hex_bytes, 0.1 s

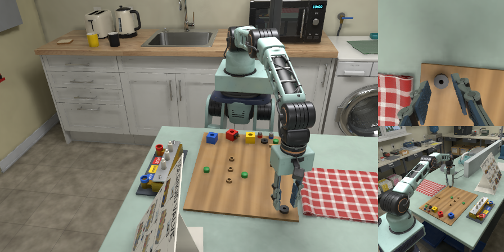R 244 655 652, 0 100 0, -99 0 -16, 40. Base. Camera 709, -3 51 86, 100 5 0

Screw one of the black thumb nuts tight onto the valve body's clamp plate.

7FF800844800800800B65800800800
